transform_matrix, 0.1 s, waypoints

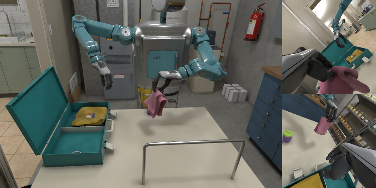R 334 -360 1043, 0 0 -100, 82 57 1, 34, tips 15 23 124, 21 71 125, 4 71 126. L 465 -94 1073, 2 -50 -87, -3 87 -50, 5, tips 14 -35 125, 22 -54 126, 4 -55 126. Base. Camera 1318 -251 1477, -89 8 -45, 8 100 1
right matrix: -0.571 0.821 0.003 0.334 0.821 0.571 0.005 -0.360 0.002 0.006 -1.000 1.043; gripper: 0.034; thumb: 0.015 0.023 0.124; index: 0.021 0.071 0.125; middle: 0.004 0.071 0.126
left matrix: -1.000 -0.026 0.016 0.465 -0.030 0.866 -0.499 -0.094 -0.001 -0.500 -0.866 1.073; gripper: 0.005; thumb: 0.014 -0.035 0.125; index: 0.022 -0.054 0.126; middle: 0.004 -0.055 0.126
base: 0.000 0.000 0.000

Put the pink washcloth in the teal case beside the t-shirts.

right matrix: -0.575 0.818 0.002 0.334 0.818 0.575 0.001 -0.360 0.000 0.002 -1.000 1.043; middle: 0.004 0.071 0.125
left matrix: -1.000 -0.026 0.016 0.465 -0.030 0.865 -0.500 -0.094 -0.001 -0.501 -0.866 1.073; gripper: 0.000; thumb: 0.018 -0.058 0.116; index: 0.019 -0.039 0.119; middle: 0.005 -0.047 0.122
base: 0.000 -0.002 -0.005
